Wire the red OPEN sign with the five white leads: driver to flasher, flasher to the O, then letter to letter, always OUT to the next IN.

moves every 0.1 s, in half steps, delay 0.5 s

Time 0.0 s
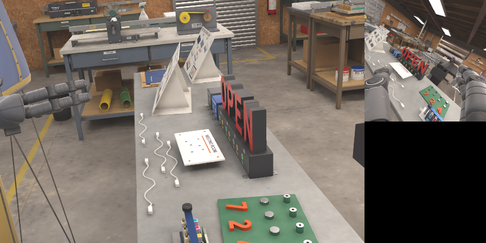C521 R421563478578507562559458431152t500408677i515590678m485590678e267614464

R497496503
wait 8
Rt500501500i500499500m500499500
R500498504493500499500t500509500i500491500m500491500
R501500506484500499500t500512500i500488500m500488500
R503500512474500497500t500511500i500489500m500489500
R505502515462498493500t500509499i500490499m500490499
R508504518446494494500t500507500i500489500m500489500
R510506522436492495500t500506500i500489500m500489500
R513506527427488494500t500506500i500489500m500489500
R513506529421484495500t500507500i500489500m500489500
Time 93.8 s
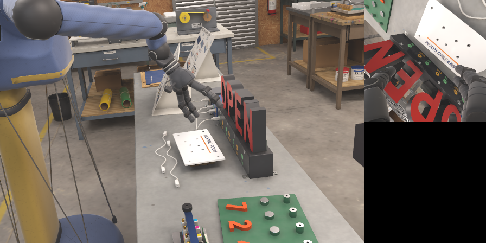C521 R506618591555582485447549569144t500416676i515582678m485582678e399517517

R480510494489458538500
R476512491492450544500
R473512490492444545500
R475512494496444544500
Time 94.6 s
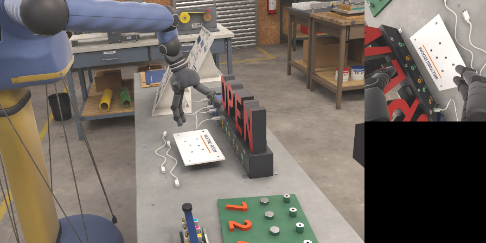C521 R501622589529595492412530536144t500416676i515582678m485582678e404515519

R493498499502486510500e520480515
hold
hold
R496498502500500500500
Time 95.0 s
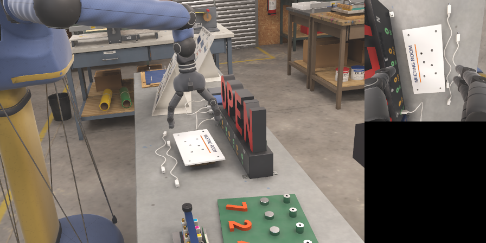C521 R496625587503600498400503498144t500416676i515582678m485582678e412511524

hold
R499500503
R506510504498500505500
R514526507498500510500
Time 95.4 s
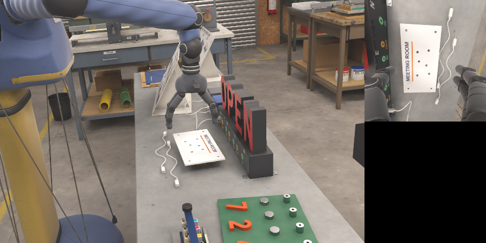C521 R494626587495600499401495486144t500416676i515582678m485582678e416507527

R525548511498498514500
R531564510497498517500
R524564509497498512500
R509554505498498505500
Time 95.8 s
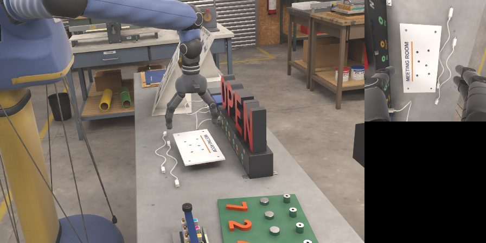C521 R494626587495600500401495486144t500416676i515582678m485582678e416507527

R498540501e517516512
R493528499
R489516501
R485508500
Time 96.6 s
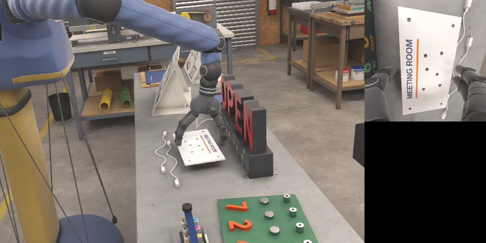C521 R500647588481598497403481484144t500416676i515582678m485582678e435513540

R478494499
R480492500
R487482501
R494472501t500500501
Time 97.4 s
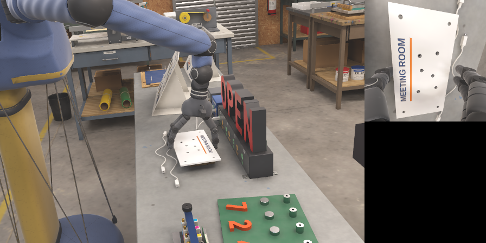C521 R493648587481598497403481484144t500416676i515582678m485582678e429514535

R482446499e489464496
R487464500
R492484502
R498494501
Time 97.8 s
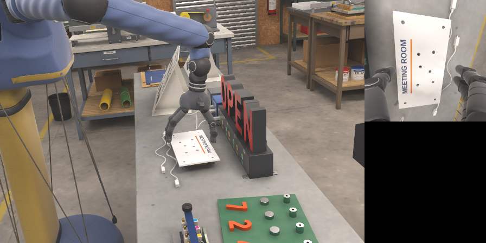C521 R491639587482598497403481484144t500416677i515582678m485582678e425509532

R498498501
hold
hold
hold
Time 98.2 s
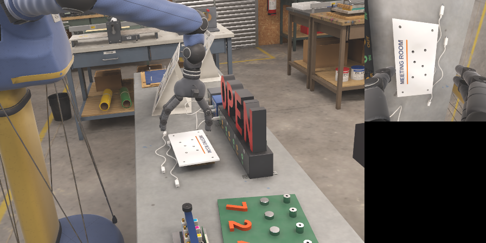C521 R488629586482598497403482484144t500416677i515582678m485582678e422503531

R496496502
hold
hold
R500490509501500497500t500504500i500495500m500496500
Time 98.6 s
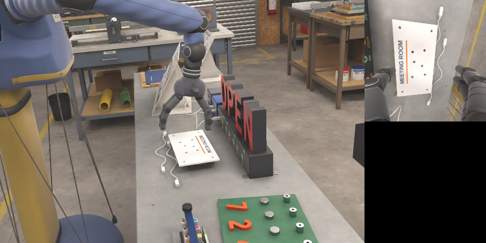C521 R488629586481598497403481484144t500416677i515582678m485582678e422503531

R500484520502498490500t500512500i500487500m500489500
R503476534502496481500m500489500
R506468546503496474500t500508500i500490500m500489500
R509458562506494464500t500505499m500496499
R514450577506492455500t500504500m500496500
R517446589505490449500t500500501i500493501m500495501e457506474
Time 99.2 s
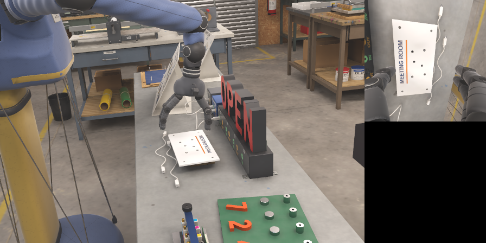C521 R488628587483599497403483484139t500419677i515579678m485580678e421503530

R520442596506490446500t500498500i500499500m500498500e467502482
R527446600509494452500t500503500i500496500m500496500e485500492
R533452599509500458500t500515500i500491500m500489500
R542458600511504466500t500502500i500502500m500501500
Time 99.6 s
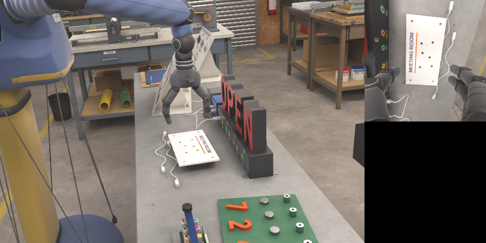C521 R491621599506600500402506480116t500430677i515568678m485568678e413503525

R550464598515508475500
R560472596517512485500
R563480594519514493500t500497499e571486553
R566488595519514502500
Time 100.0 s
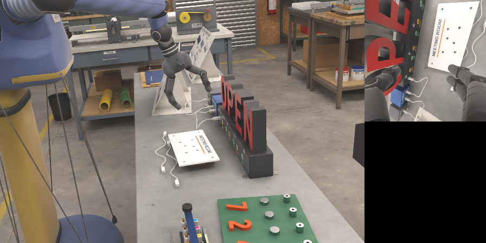C521 R496610617538592505411538476113t500430677i515565678m485565678e411502524

R569498592515512508500
R568510590511508515500
R568518590508506518500e582498587
R569528587506504522500e581500595
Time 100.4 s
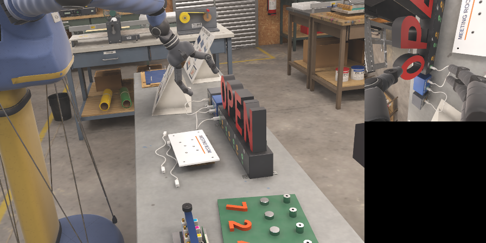C521 R510602641555583511418556488111t500433677i515566678m485565678e428499536

R569534587503502525500e582510605
R569538587502500528500e578516611
R566542586502500528500e575524619
R568542585502500528500e570528626
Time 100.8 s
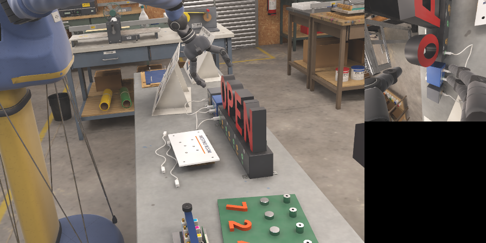C521 R525603661548586515413549501112t500432676i515566678m485566678e448497555

R566542584502500528500
R561540580500498524500
R557540575499498522500
R550546574498498519500
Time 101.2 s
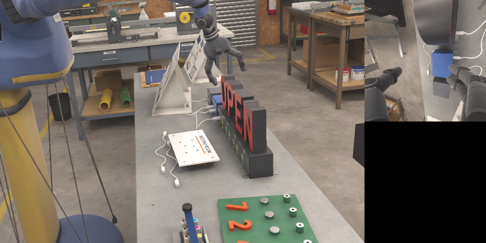C521 R539611678532593516405532503112t500432676i515566678m485566678e461498574

R542556571496496515500
R529562564493492510500
R519564555493490503500
R503560540494490496500e504560580
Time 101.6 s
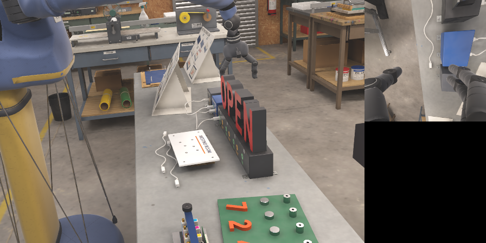C521 R555623698508598517400508502112t500432676i515566678m485566678e478506612

R495552527494490492500e500554544
R492540515494492492500
R491526509496494495500
R496508506498496496500
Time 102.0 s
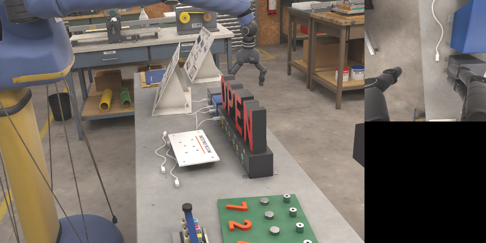C521 R563634711496599515400496498112t500432676i515566678m485566678e482514636

R495504504
hold
hold
hold
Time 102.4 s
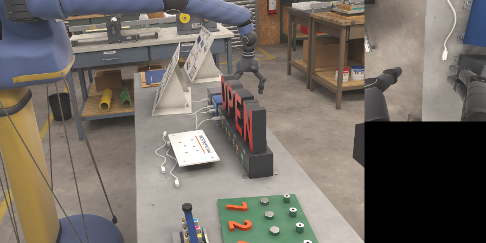C521 R564647718498600510400499490112t500432676i515566678m485566678e482524648

hold
hold
R496498500
hold
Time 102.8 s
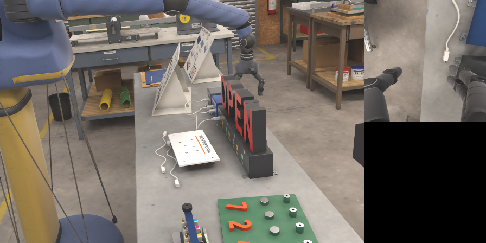C521 R563648718499600509401500489112t500432676i515566678m485566678e482524648

hold
R496494486496500500500
R493494470490500498500
R491500458488500499500
R492512453488500499500
R494524468491500500500
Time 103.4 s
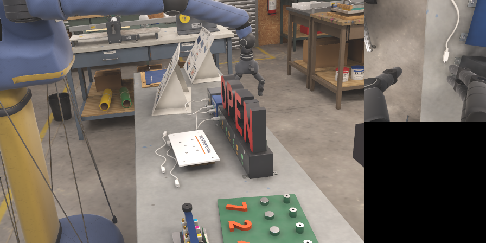C521 R563648718499600509401500489112t500432676i515566678m485566678e482524647

R499532487
R504524500497500499500
R511514504
R517504503
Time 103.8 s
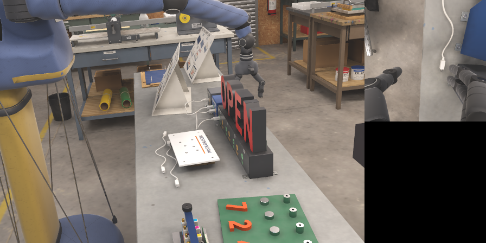C521 R562650709500600502401500489112t500432676i515566678m485566678e482523644

R521498503
R521496503
R520496504
R513496505
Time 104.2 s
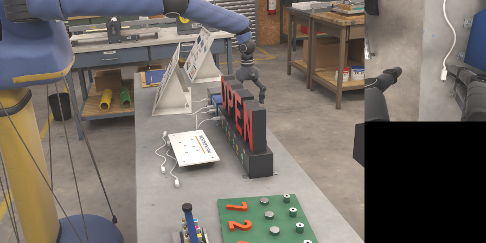C521 R564655708500600500401500489112t500432676i515566678m485566678e482527648

R507496501
hold
hold
R496498502
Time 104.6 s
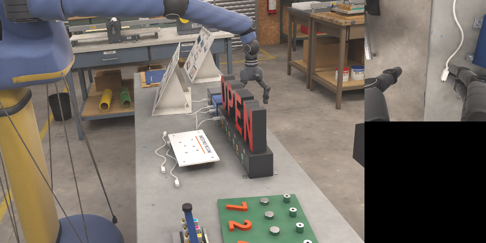C521 R569656708500600500401500489112t500432676i515566678m485566678e482529653

hold
R496496502t500507500i500496500m500497500
R496492502t500514500i500489500m500489500
R496488502i500488500m500489500
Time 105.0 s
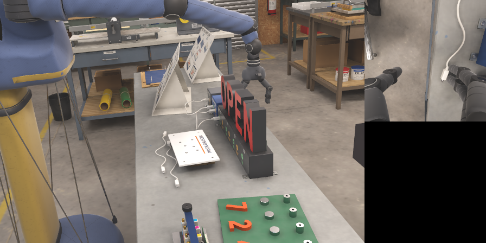C521 R571655708500600500401500489112t500432676i515566678m485566678e481530657

R496482500i500488500m500489500
R496476500t500503500i500488499m500488499
R494472501502502499500t500503500i500488495m500488496
R491474504t500505500i500488489m500488490
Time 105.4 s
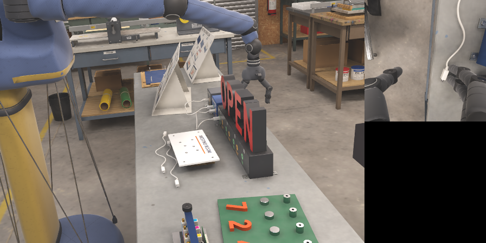C521 R571655709500600500401500489107t500435676i515565678m485565678e481530657

R486480504503504501500t500509496i500487483m500487483
R484484508503504501500t500512490i500489487m500489486
R485486507503504501500t500512486i500489493m500489492
R484488508503504501500t500512486i500490498m500490498
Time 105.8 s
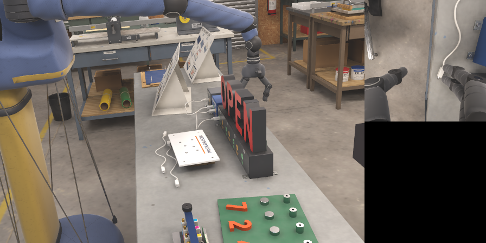C521 R571652709500600500401500489082t500445676i515549678m485550678e482527655

R484488508502506499500t500509491i500494499m500494499
R484488508504506498500t500507496i500494500m500494500
R482488508504504500500t500505499i500496500m500496500
R484488508503504501500t500504500
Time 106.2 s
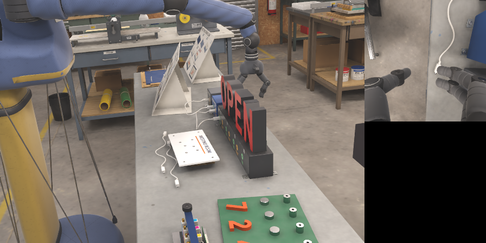C521 R568648710500600502400500492054t500457670i515533661m485534661e482524650

R485488509503506501500t500504500
R483490510503506501500t500503500
R484490508504504500500t500505499i500498499m500498499
R485488507504504500500t500503500i500500499m500499500
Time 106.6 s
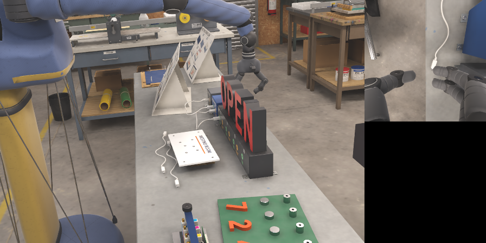C521 R565646711501600504400501496033t500469658i515524660m485524660e482522644

R486490504503504501500t500502499i500498499m500498499
R485492507503504501500t500501500i500501500m500501500
R489494505m500501500
R493494503t500500501
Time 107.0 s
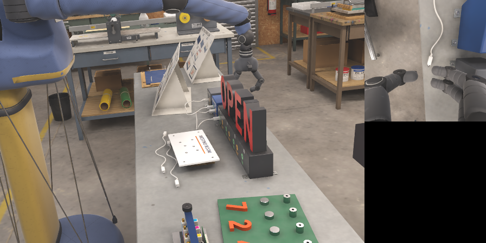C521 R562644713501600506400501500027t500473659i515522660m485523660e482522641

hold
R496496502500502500500
hold
hold
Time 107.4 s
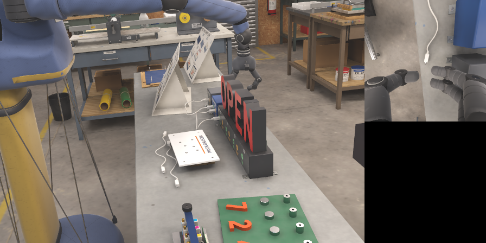C521 R560643714501600509400501503024t500476658i515522659m485522660e482521637

R497504499
R497512495500502500500
R497522488500506500500
R497532484500508500500
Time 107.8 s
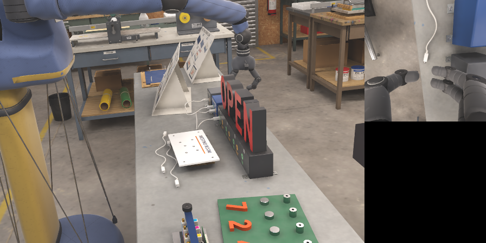C521 R559642714501600509400500504024t500476659i515522660m485523660e482521637

R495544480500508500500
R496548478500510500500
R497544479500508500500
R495538485500506500500e498526505
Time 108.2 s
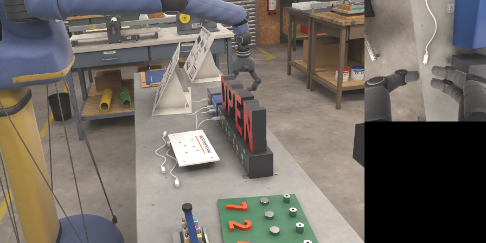C521 R559645712501600509400500506024t500476659i515522660m485523660e482523636

R496528491
R497516499499502498500
R496510500
R496506502
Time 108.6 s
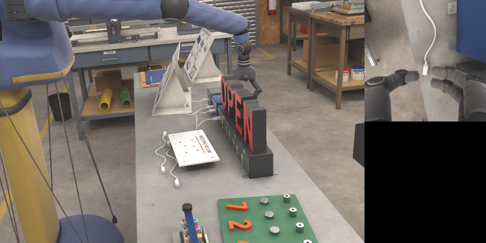C521 R559656708501600509401499512024t500476659i515522660m485523660e481530633

Ri500501501
Ri500501502
hold
hold
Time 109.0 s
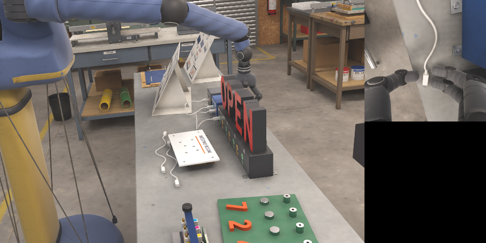C521 R559661706501600509401500514024t500476659i515522659m485523660e481532634

Rt500505500i500497501m500495500
R497502499
R497500499m500495500
Rt500503500i500497501m500495500
R496500502i500497501m500495500
Rt500503500m500495500
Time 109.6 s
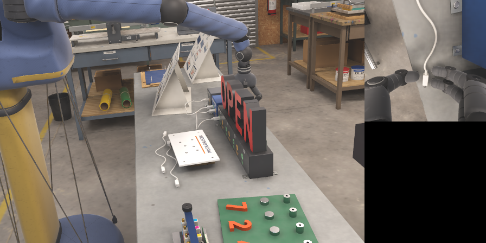C521 R559661706501600508401500515024t500476658i515522659m485523660e481533634

Rt500503500i500497501m500495500
Rt500500501i500497501m500495500
Rt500498501i500497502m500501500
Rt500498500i500497501
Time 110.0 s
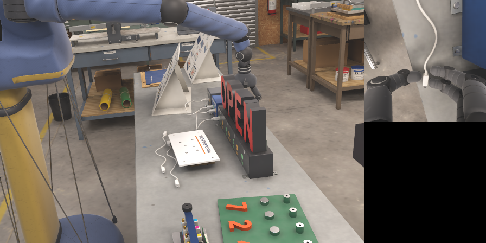C521 R559661706501600508401500515014t500481658i515519659m485516660e481533634

Ri500496501
R498500501i500496501
Ri500496501
Ri500496501
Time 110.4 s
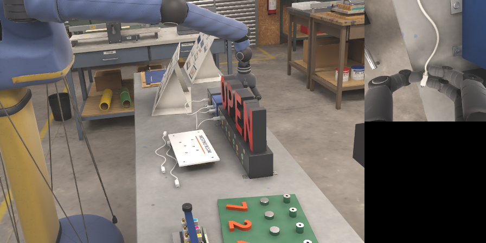C521 R559661706501600508401500515008t500483658i515515659m485512661e481532634

Rt500501500i500501501m500499500
Rt500506498i500498499m500495498
Rt500511494i500494496m500491495
Rt500514492i500491495m500489494
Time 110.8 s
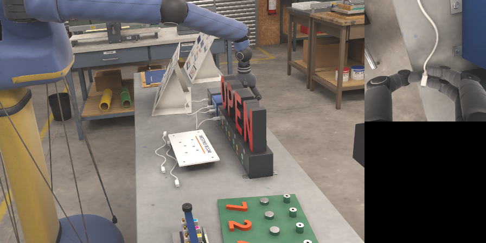C521 R559661706501600508401500515009t500481658i515511659m485514660e481532634

Rt500514493i500490495m500488494
Rt500513493
hold
Ri500490495
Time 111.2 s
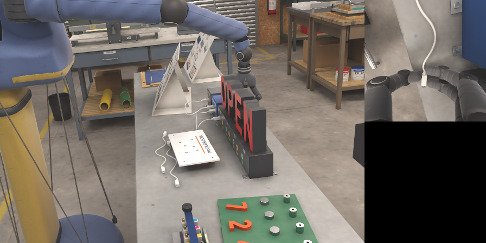C521 R559661706501600508401500515007t500482658i515510659m485514660e481532634

Rt500513492
R496496502
hold
R498492501
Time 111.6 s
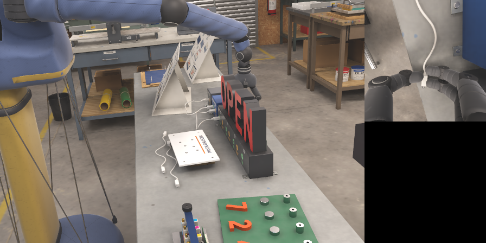C521 R559661706501600508401500514004t500485658i515509658m485512660e481533634

R498486501t500510495i500492497m500491496
R497478499500502500500i500493497
R497470495
R498462490499504498500i500492497
R499452487497508497500
R499442483497510497500
R498432477494512496500
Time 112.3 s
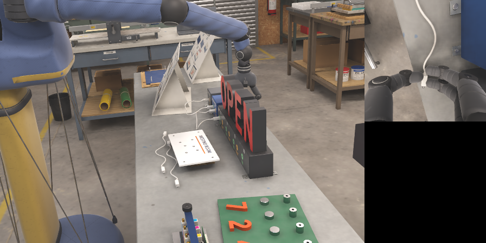C521 R559659706501600508401500515004t500484658i515509659m485513660e481532633

R501424469493516494500
R498416468495516494500t500511494i500491495m500490495
R498406463497516493500t500513493i500490495m500489495
R497400460499518494500t500514492i500489494m500488494e488446450
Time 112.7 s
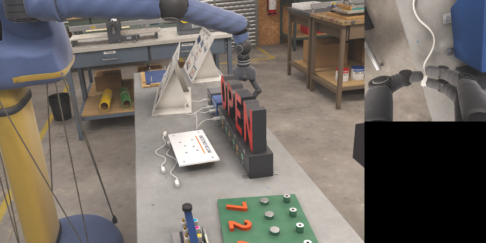C521 R559649703503600507402502520004t500484658i515509660m485513660e481525627

R497396455503518492500t500515492e483448440
R496394453507516490500m500487493e479454430
R494392454509514491500t500513492m500488494e470454421
R493392457513512490500t500513492i500490495
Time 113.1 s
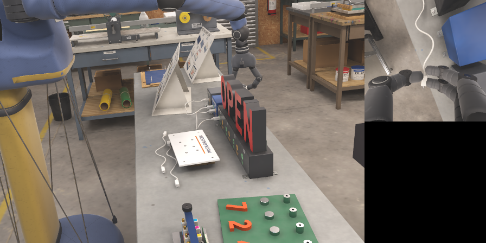C521 R560634696509600503405508530004t500484658i515509660m485512660e480518620

R491390458515508491500
R490388459520506491500t500515491i500489494m500487493
R490390459524504491500
R490390459526502490500e442484403
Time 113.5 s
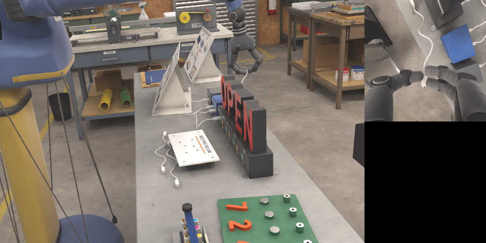C521 R560611685517598505411513543003t500485659i515509660m485512660e476505604

R492390460526500490500
R491390458525498488500
R493392457525498488500
R494390454526498490500
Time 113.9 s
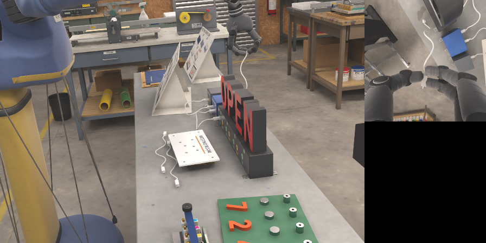C521 R558584675526595519415513551003t500485659i515509660m485512660e463496578

R498392453524500491500e443500434
R498396453524500489500e443500438
R491400456523500492500t500514492m500488494e445504444
R484406461522500494500t500514491m500487493
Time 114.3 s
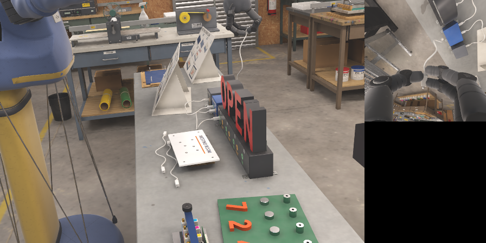C521 R557563666534588534416511553003t500485659i515509660m485512660e453493563

R476416467521504497500t500515491
R469426475520506500500
R455436483520508504500
R443446491519512509500t500514492m500488494
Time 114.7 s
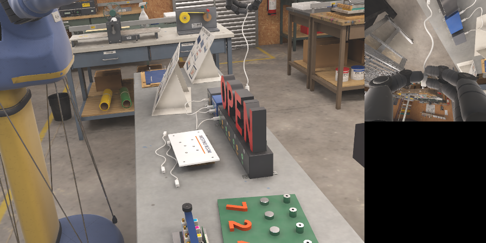C521 R557539656540577550417508555003t500485659i515509660m485512660e440493548

R433456498519514513500t500512492i500491495m500489494e455508466
R424468507517516518500t500514492i500489495m500488494
R415484515515518524500t500515491i500488494m500487493
R404500522515520528500
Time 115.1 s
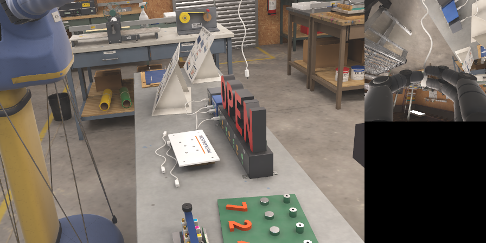C521 R551522649543568559419500558003t500485659i515509660m485512660e430494539

R399512529513522529500
R395522531512524532500e461510474
R394530534512524532500
R396536533511524533500
